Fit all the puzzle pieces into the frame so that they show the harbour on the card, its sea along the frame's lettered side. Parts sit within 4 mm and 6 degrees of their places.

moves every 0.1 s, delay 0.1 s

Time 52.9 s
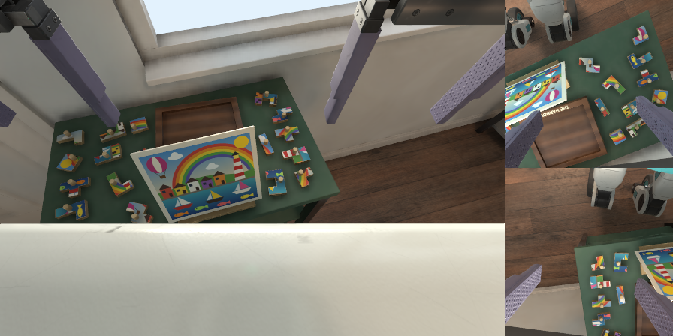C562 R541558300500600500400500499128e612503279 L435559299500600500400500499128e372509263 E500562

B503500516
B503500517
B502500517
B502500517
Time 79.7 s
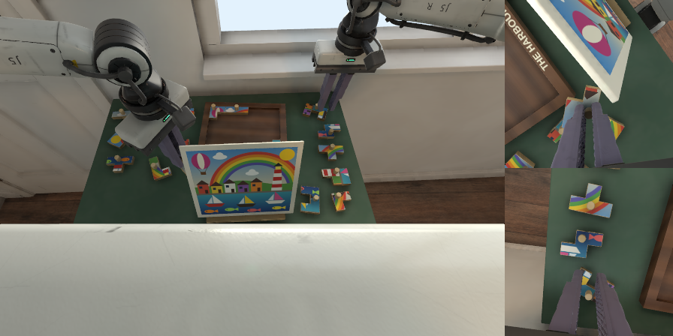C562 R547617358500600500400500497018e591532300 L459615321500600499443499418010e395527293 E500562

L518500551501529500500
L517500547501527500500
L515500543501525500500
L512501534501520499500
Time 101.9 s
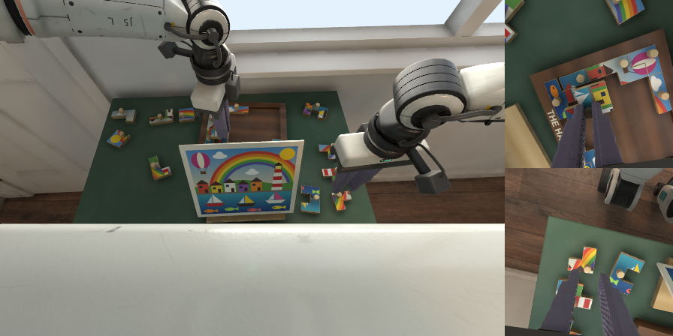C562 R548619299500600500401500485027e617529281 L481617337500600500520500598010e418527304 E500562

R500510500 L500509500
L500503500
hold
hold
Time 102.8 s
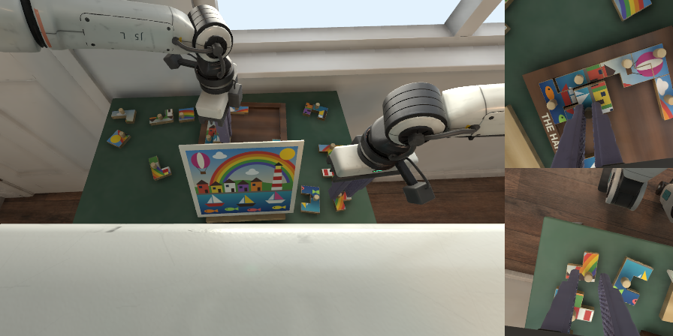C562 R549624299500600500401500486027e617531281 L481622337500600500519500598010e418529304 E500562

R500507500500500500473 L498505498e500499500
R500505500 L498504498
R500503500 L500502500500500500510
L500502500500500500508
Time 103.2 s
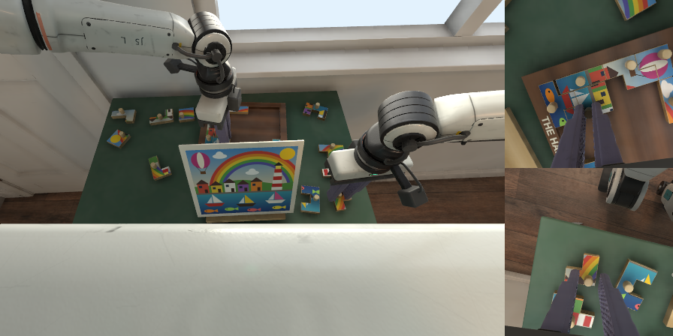C562 R549627299500600500401500486027e616532282 L480624336500600500519500598010e418529304 E500562

hold
hold
hold
hold
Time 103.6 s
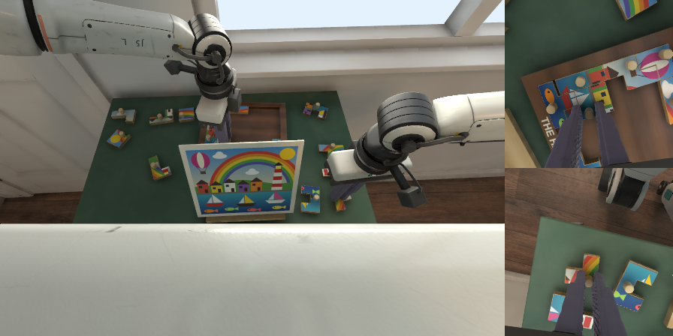C562 R549628299500600500401500486010e616533282 L480624336500600500519500598018e418530304 E500562

R500491500 L500491500
R501482501e501488498 L499483500e497495499
R501477506500504500500 L497484500e497491499
R502476513499508500500 L492491500500500500509
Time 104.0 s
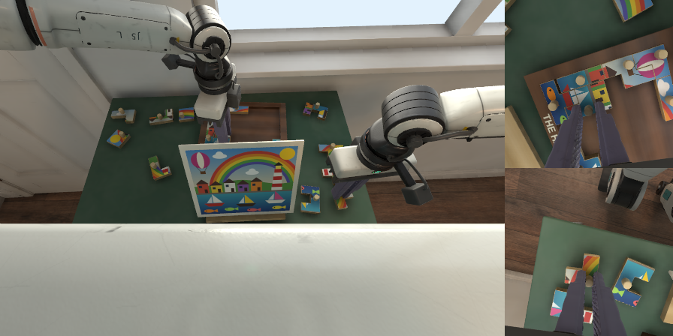C562 R549623300500600500401500486010e617530281 L480620336500600500519500598018e417528304 E500562

R503479524499516500500 L486496502500499501500
R503486534500525500500 L480500502
R498493542500534500500 L474500502500499501500
R492498545500541499500 L469500503500498502500
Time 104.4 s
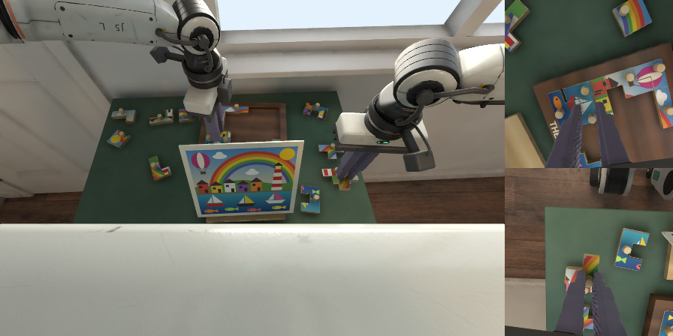C562 R549615312500600500402500517010e614526284 L473618337499600500518500598027e411526301 E500562

R484500541501545499500 L467500503500498502500
R476500534501547500500 L466500504500499502500
R469500526501547500500e469500523 L465500503500499502500
R464500521501547500500e465498523 L465500503500498502500
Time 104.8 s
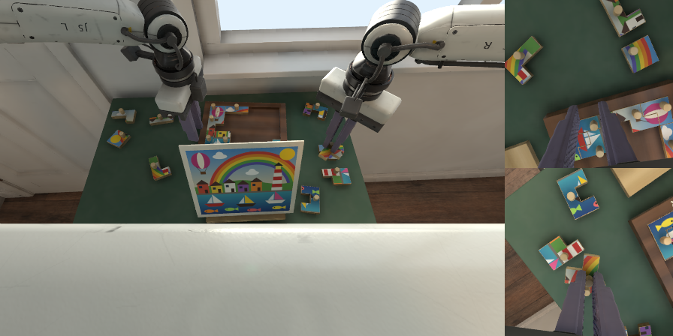C562 R543614327500600499429501571010e606527292 L460618338497600500516500599027e404525298 E500562

R459500516501548500500 L466500503500498502500
R456500512501548500500 L466500503501499502500
R454501509501547500500 L466500503501499502500
R452500508501547501500 L465500503500498502500
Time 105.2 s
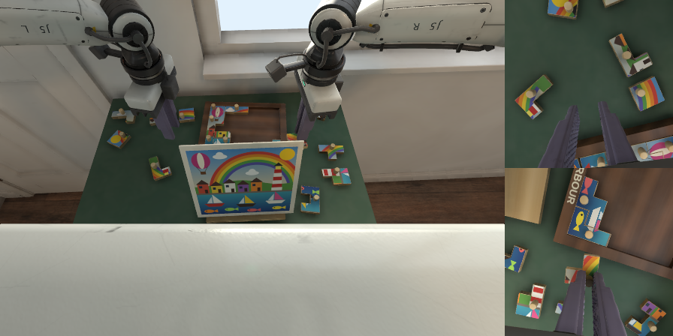C562 R525615335501600499494501600010e589527301 L445618339494600501514500599027e395525293 E500562

R452500508501548501500 L465500503500498502500
R453500509501548500500 L466500503500498502500
R455499511501548500500e455500506 L466500504500498502500e488496489
R457499512501547501500e456500503 L466500504500499502500
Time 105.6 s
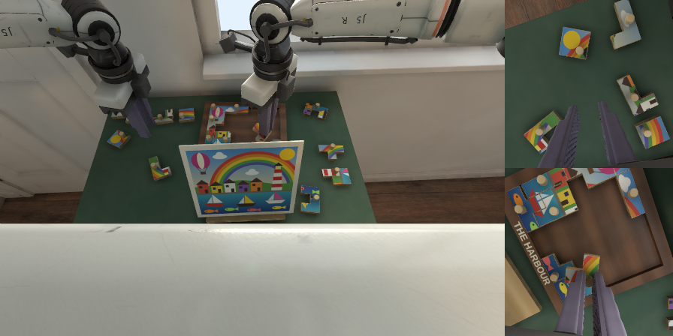C562 R501615339501600499569500572010e564529307 L427618341491600501511500599027e387524286 E500562

R462500514501544501500 L469499503500499502500
R467500515500540500500 L472499502500499502500
R475500513500532500500 L477500502500499501500
R483501510501523500500 L483501501500499501500
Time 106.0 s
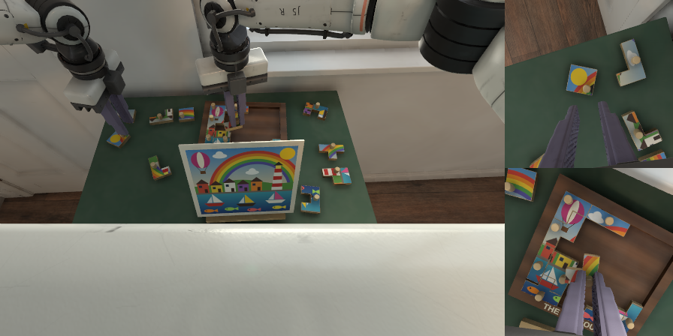C562 R485614345500600499599500516010e546531306 L414617342489599501509500600027e382524282 E500562

R490505507501515500500 L490501501
R495510505501508500500 L494502501
R498514503500504501500 L497508500
R499515501500501501500 L500513500
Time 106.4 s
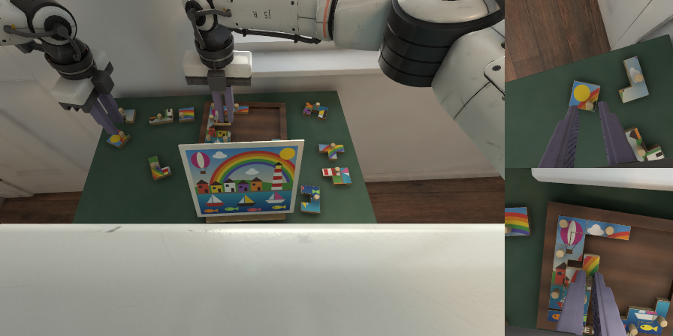C562 R481617348500600500600500496010e541534305 L410618342488599501509500600027e382525282 E500562

R500509500 L501510500
R500503500 L500503500
hold
hold
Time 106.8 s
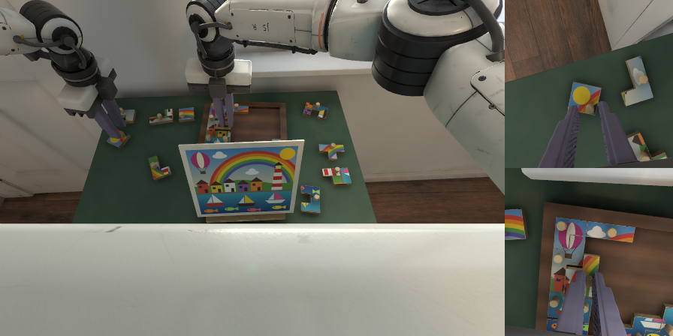C562 R481620348500600500600500496010e541535305 L410622342488599501509500600027e382526282 E500562

R500501499 L500502501
R501502499 L500505501501500500500
R501503500 L500508501
R500504500 L500509500
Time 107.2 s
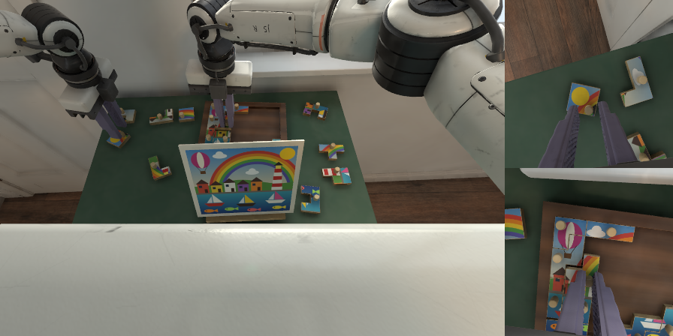C562 R481621347500600500600500496010e541536305 L410624342488599502509499600027e382527282 E500562

R499505499 L500508500
R498505499 L500507500500500500473
R498504499 L501505500
R499503500500500500510 L501503500
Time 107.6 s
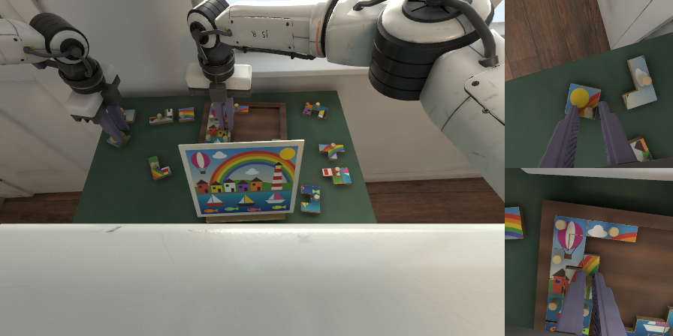C562 R481623347500600500600500496010e541537305 L410627342488599501508500600027e383528283 E500562

R500502500500500500508
hold
hold
hold
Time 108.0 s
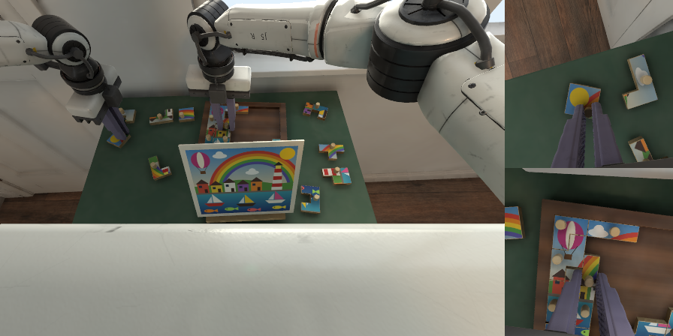C562 R481624347500600500600500496018e540537305 L410627342488599502509500600010e383529283 E500562

hold
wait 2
R500491500 L500492500
R501483500 L501483500500501500500
R504484499 L506476501500505500500
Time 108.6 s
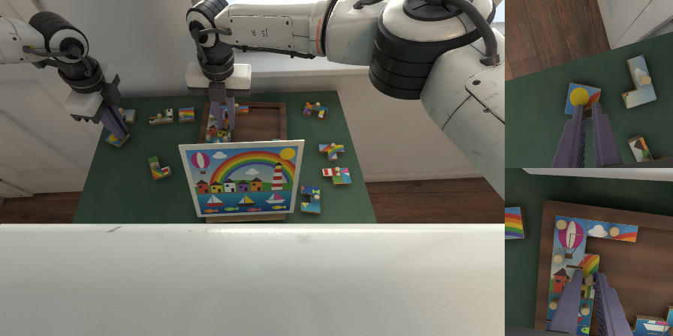C562 R481621347500600500600500496018e541537305 L410625342488599502509500600010e383528283 E500562

R509490498501500500509 L512475502500510500500
R517496497502500500500 L523479505500519500500e507488506
R525499496502500499500 L535485506500528500500e514490513
R533500493503500500500 L547492508500537500500
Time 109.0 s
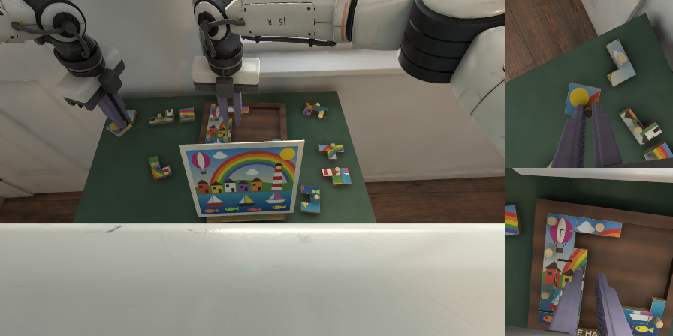C562 R487618346500600502600500496019e547533307 L418615344489599504531499595010e383524283 E500562

R539500492504500500500 L555498510500544500500
R542500492504500500500 L560500510500547500500
R543500492503499500500 L562500510500548500500
R544500491503499499500 L562500509500549499500
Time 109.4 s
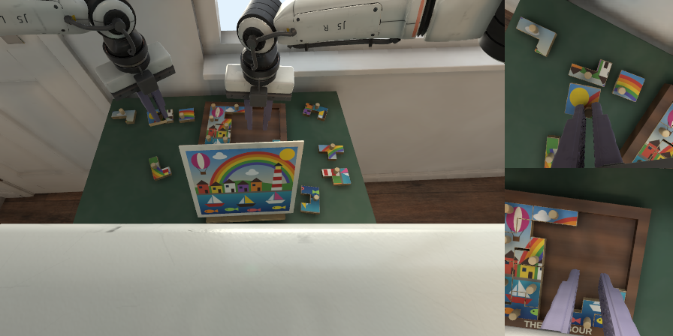C562 R506618342500600509600501496027e571527306 L446614349494599511588500547010e397524294 E500562

R543500491504500499500 L562500509500550499500e534504519
R543500491504500499500 L561500509500550499500e537504518
R543500492504500500500 L562500509500550500500
R544500491504500500500 L562500508500549500500
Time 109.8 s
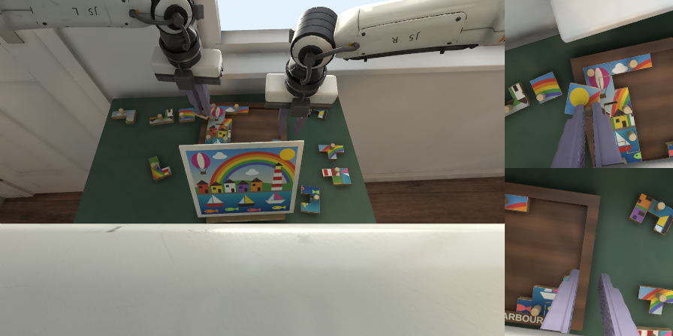C562 R526618339500599516600500497027e590523301 L473614353503599511596500472010e414526302 E500562

R543500492504500499500 L561501508500549499500
R540500492503500499500e531494480 L556500508501546499500
R535500493503500499500e528495480 L550500506501541499500
R528500494503500499500 L540500504500533499500
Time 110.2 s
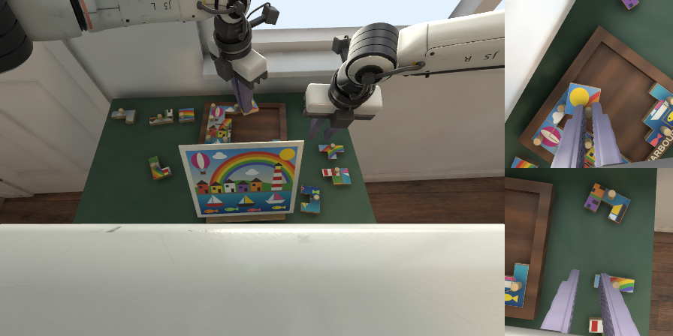C562 R543618335500598522600500497027e605521291 L498614356510599506556499417010e434532306 E500562

R521500496 L530501504500525499500
R514500498501500500500 L519505503501516500500
R508502499 L510509502501509500500
R503509499 L504514501
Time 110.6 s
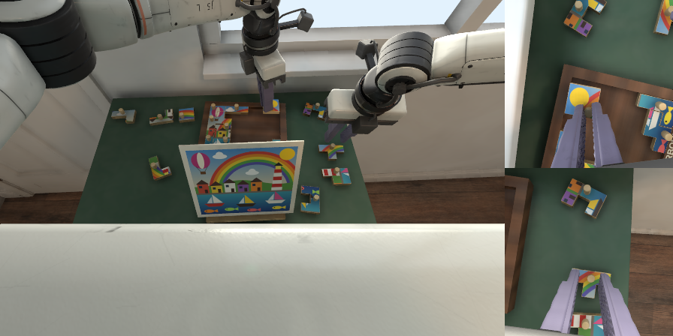C562 R550618334500597524600500497027e610522287 L508616358511599503533500406010e444535306 E500562

R501514500 L501515500500501500500
R500509501 L500510500
R500503500
hold
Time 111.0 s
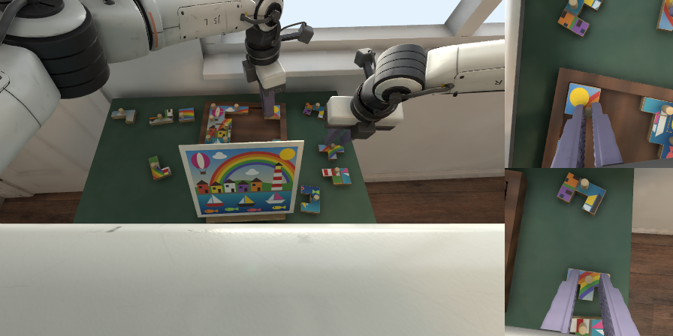C562 R550622334501597524600500497027e610524287 L508621358511599503531499405010e447538306 E500562

hold
R500502499 L499500501
R500504499 L498500502
R500507500 L498502501
R500508500 L500504500
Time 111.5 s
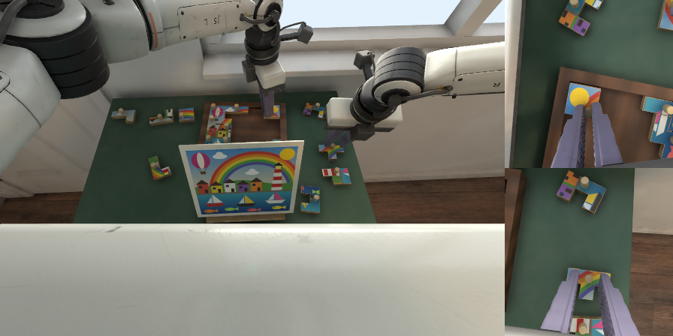C562 R550623334501597524600500497027e610524287 L508621358511599503531500405010e447538306 E500562

R500508500 L501505501
R501507500500500500473 L502505502
R501505500 L502505502
R500503500 L501503501500501500510
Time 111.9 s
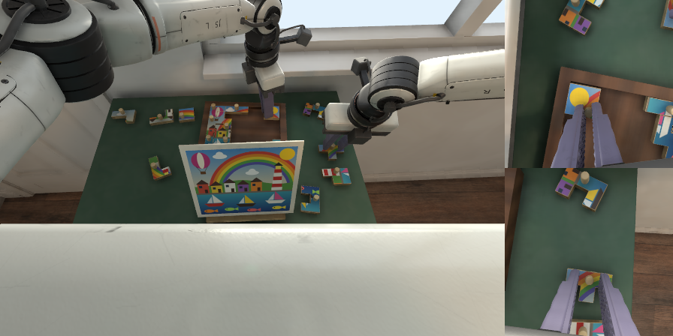C562 R550626334501597524600500497027e610526288 L508623358511599503531499405010e448539306 E500562

R500502500 L500502501501501500508
hold
hold
R500500500
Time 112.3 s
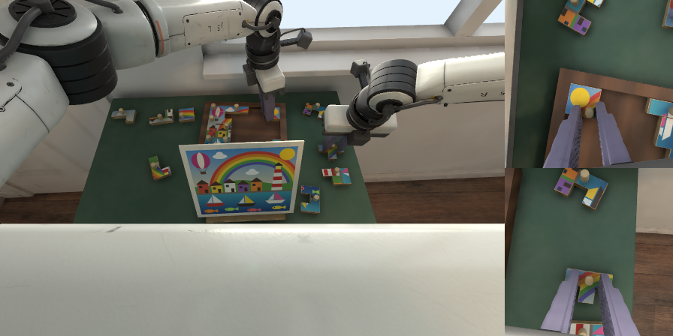C562 R550627334501597524600500497026e610527288 L508624359511599504530500405020e448540306 E500562

hold
hold
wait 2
L500491500
L499484499
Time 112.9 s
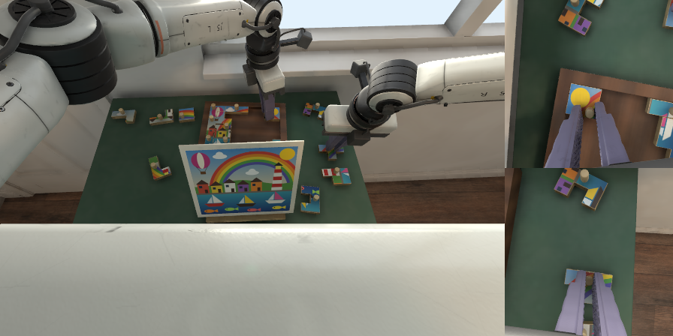C562 R550627334501597524600500497010e610527288 L508624359511599504530500405018e448540306 E500562

L495486497500501500500
R500499500 L489493494499503500509
R500491500 L479498489499506501500
R499482500e502489497 L470500484500509502500
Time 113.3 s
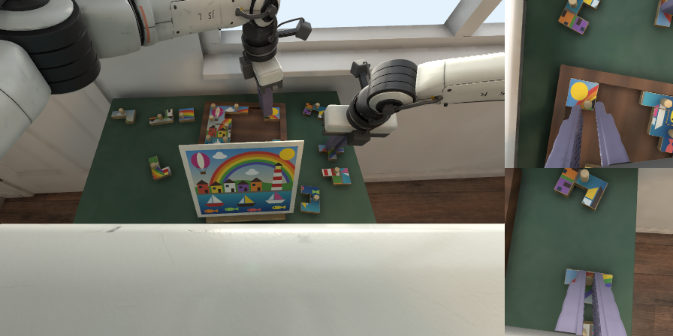C562 R550627334501597524600500497010e610526288 L505618357511599503527500404018e440536306 E500562

R495477502e498486500 L460500479500512502500
R488475504 L453499474499514502500
R478479509 L448500472499515502500
R469486513 L447501471499516503500
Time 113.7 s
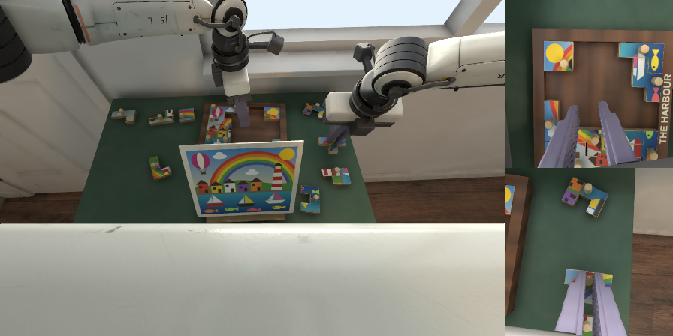C562 R548618335500597524600500497010e609522288 L489618348509600502511501401027e424533305 E500562

R458493516 L447500472499516503500
R451498519e455499527 L447500472499516503500e455491480
R447499521 L446500472499516503500e456492476
R445499522 L447500472500516503500e457494472
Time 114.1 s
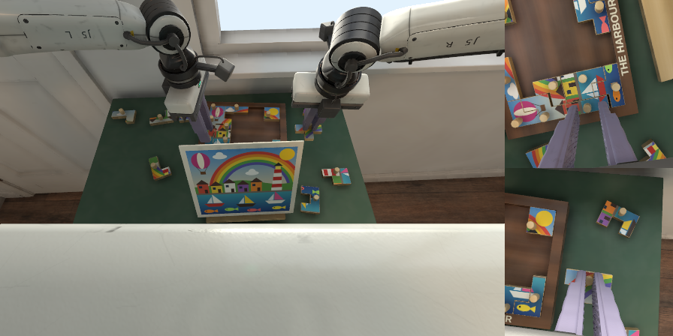C562 R527614343501597524600500497010e588520301 L463618333505600500484501401027e396529294 E500562

R445500522 L451501474500515503500e463495472
R446500521501499501500 L456501477500513503500
R450500520 L465500482500511502500
R455500518 L474500486499508502500
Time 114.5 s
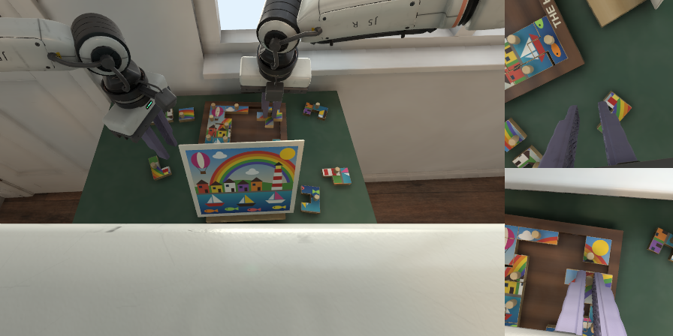C562 R506613351501597523600500497010e570523306 L445618323502600500465501406027e384527284 E500562

R464500515 L483501491499505502500
R474501511 L490503495
R484505507 L496509498500501500500
R491510505 L499514499
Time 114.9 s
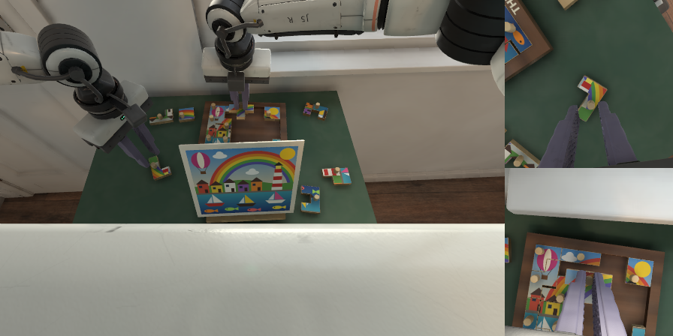C562 R489614357501597524600500497010e553528307 L437618319500600500457500410027e378527278 E500562

R496514503 L500510500
R499515501
R501509500
hold
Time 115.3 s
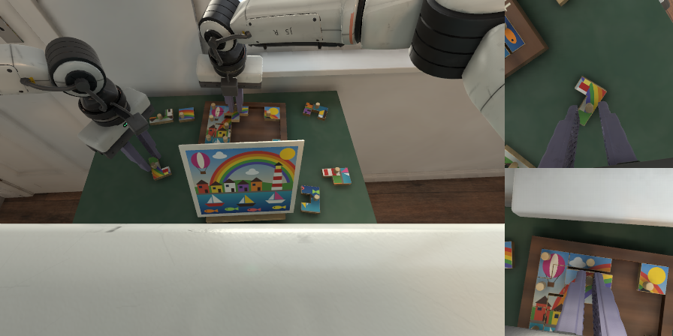C562 R487620358500597524600500497010e549532307 L436622319500600500456500410027e378529278 E500562

R500500500
R500500500
hold
R500501500 L500502500500500501500
R500502501 L499505500
R500504501 L499507500
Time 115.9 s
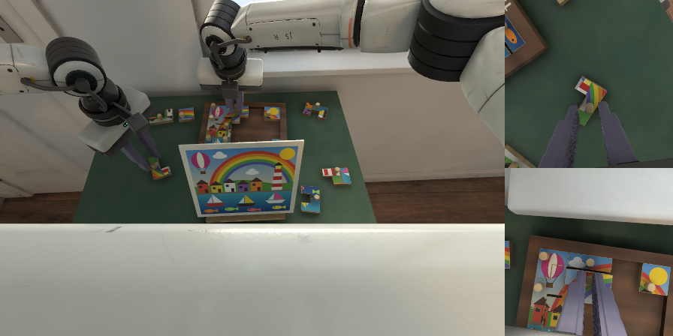C562 R487620358500597524600500497010e549532307 L436623319500600500456500410027e379529279 E500562

R500505500 L500508500
R499505501 L500508500
R498505502 L500508500500500500473
R498504501 L500506500
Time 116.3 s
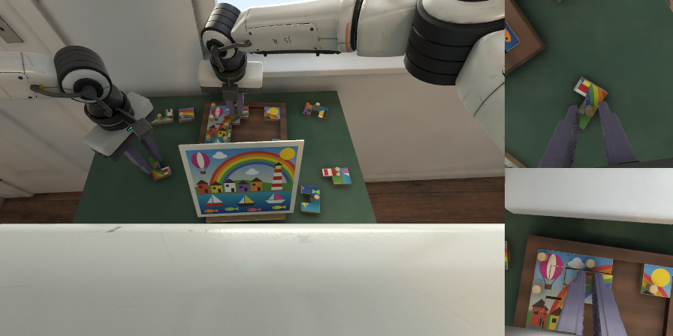C562 R487622359500597524600500497010e549533307 L436626319499600500457500410027e379531279 E500562

R499503501500500500510 L500503500
R500502500500500500508
hold
hold
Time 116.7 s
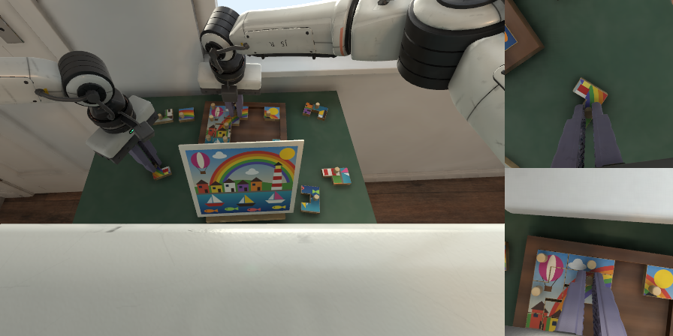C562 R486623359501597524600500497010e548534307 L436627319499600500457500410010e379531280 E500562

hold
hold
hold
hold
R500491501 L500492500
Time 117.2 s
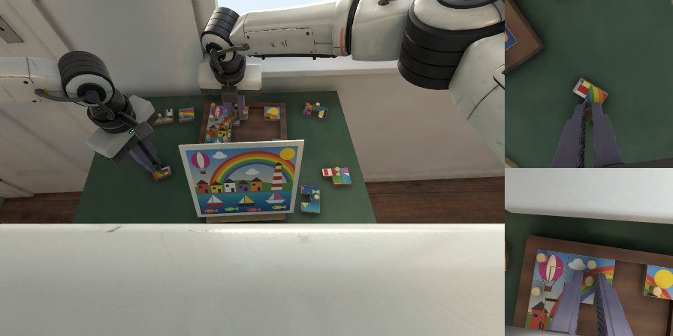C562 R486623359500597524600500497018e548534307 L436627319499600500457500410010e379531279 E500562

R500483500 L501483500
R505485499499497500500 L504476502500496500500
R511492497498493500509 L508475505500491500500e503487503
R521497494498487500500 L517479509500484500500
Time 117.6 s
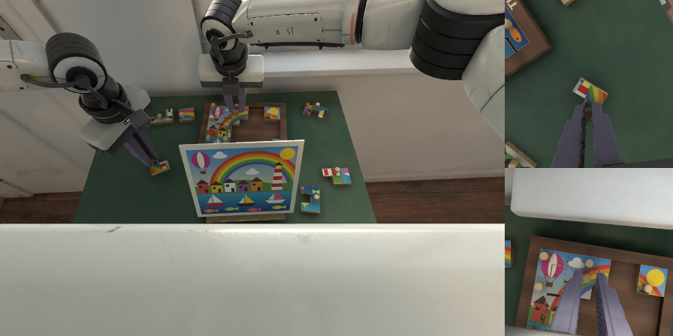C562 R489618359499597523600500502018e552531307 L438618320500600500463500407010e379527279 E500562

R529499490497481500500 L525485513500476500500
R539500484495476499500 L533492517500468500500
R545500479495473498500 L538498519500462500500
R548501474495472498500 L541501519500459500500
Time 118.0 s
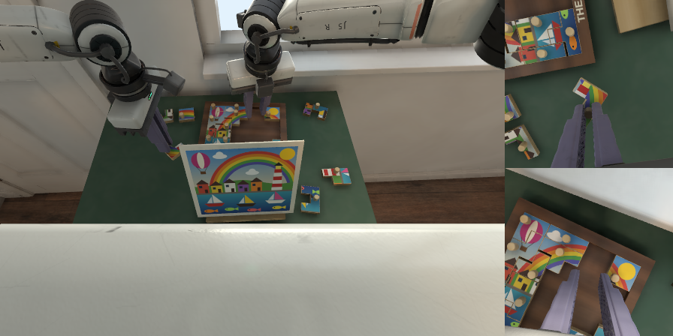C562 R502617353494598517595500532027e566529307 L449614326499600499501499400010e387526287 E500562

R548501471494471497500 L542500519501458500500e536499524
R547501468495472497500e544493484 L542500518501457499500e536497521
R546501465495473496500 L542500517501457499500e538502519
R545500463496474496500 L543500515501457500500e540504517
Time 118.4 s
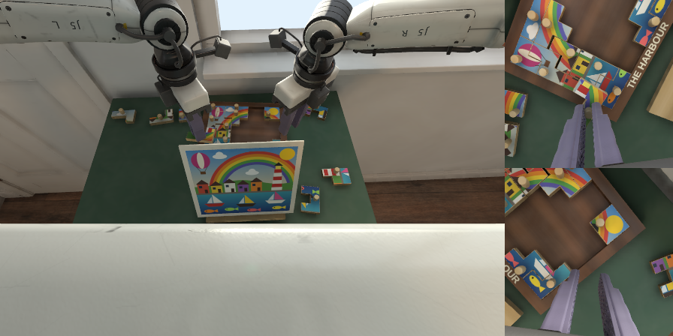C562 R526618338493600507569500572027e593526299 L470614335500600499567499426010e408527300 E500562

R544501463496476496500 L542500515501457500500e540502514
R540500464497478496500 L542500514501457500500
R535500467498480496500 L542500513501457500500
R527501473498485496500 L542500512501458500500
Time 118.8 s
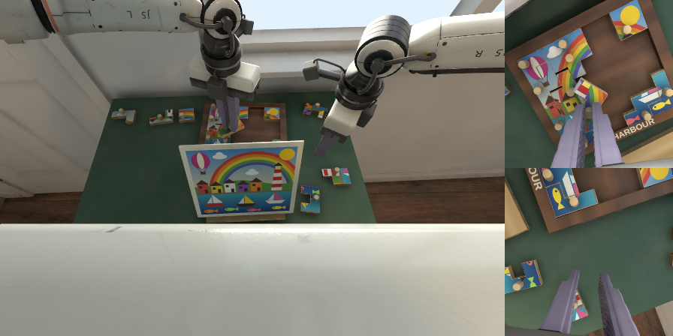C562 R542618324496600502544500590027e605525292 L487615341499600499597500475010e422528305 E500562

R520501480498489497500 L542500511501458500500
R513502487498493498500 L539500510501460500500
R507504493499496499500 L535500507501465499500
R503509497 L528500505501472499500
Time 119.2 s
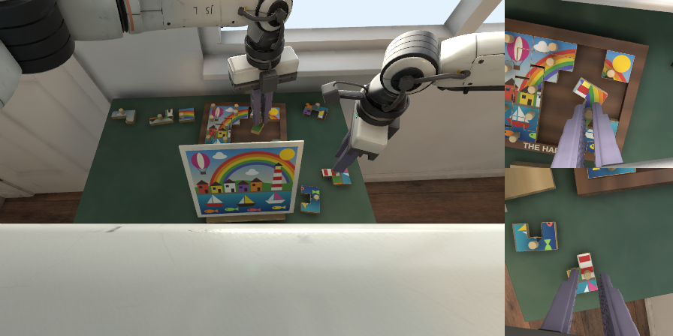C562 R550619316499600500529500596027e613525285 L505614345500600499593501536010e441530307 E500562

R501513499 L521501504501479500500
R500510500 L513505503500486500500
L507510502500492500500
L503514501
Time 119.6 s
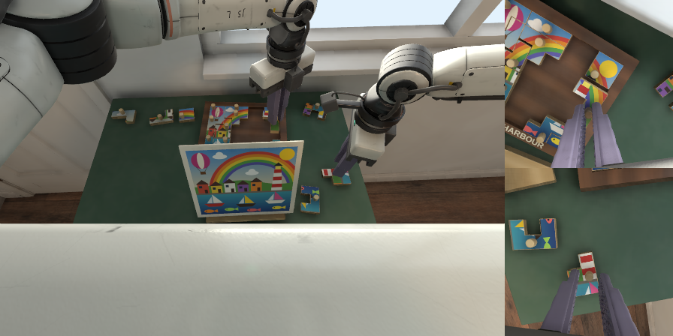C562 R550623316500600500529500596027e613527285 L513617347500600499579500562010e453533305 E500562

L501515500
L500509500
hold
hold
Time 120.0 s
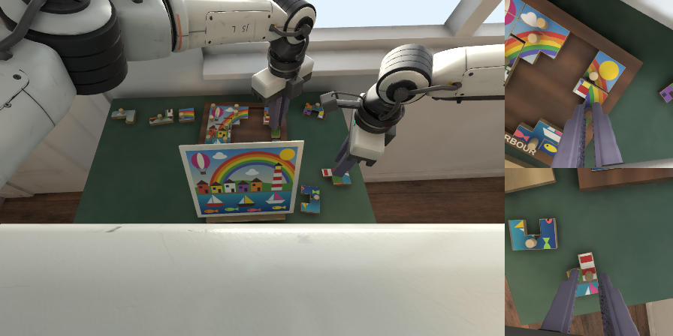C562 R550623316500600500529500596027e613527285 L513621347500600500578500562010e454535305 E500562

R500502500 L500500500
R500505500500501500500 L500502500
R501508500 L500503500
R501509500 L501504500
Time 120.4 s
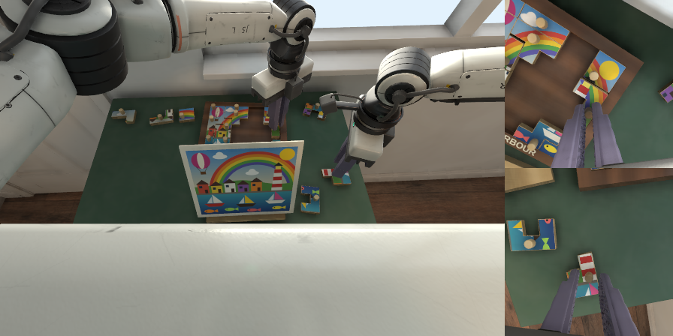C562 R550625316500600500530500596027e613528286 L513622347500600500578500562010e454536305 E500562

R500508500 L502505501500499500500
R500507500501500500473 L502505501
R500505500 L501504501
R500503500 L501503501500500500510
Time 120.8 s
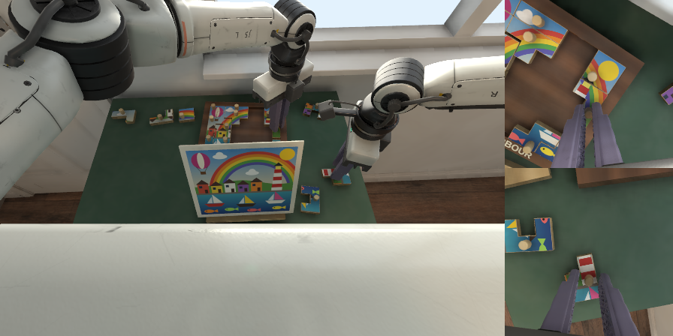C562 R550628316500600500530500596026e612529286 L514624347500600500578500563010e455537305 E500562

L500502501500500500508
hold
hold
hold
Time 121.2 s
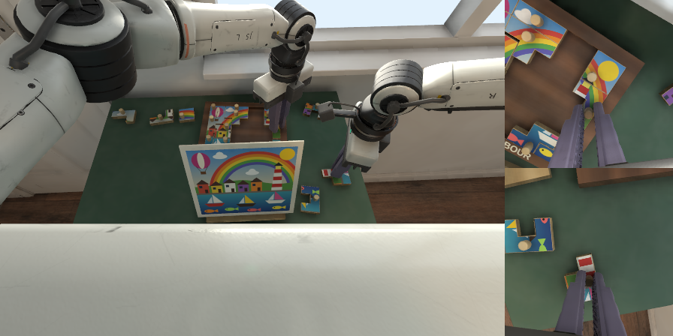C562 R550628316500600500530500596010e612529286 L514624348500600500578500563019e456538305 E500562

hold
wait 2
R500492500 L500492500
R500483501 L499484500
R498476503500503500500e501486498 L494485499500503500500
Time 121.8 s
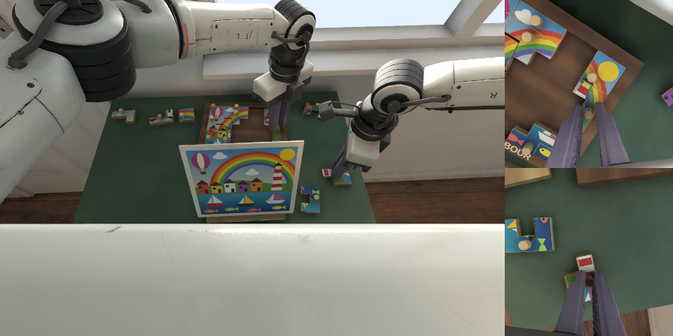C562 R550627316500600501530500596010e613529286 L514623348500600500578500563018e455537304 E500562

R496475506499507500500 L488491499500507500509
R493479512499513500500 L478496500500513500500
R489485518500520500500 L467498501500519500500
R484492523500526499500 L455500503500527500500
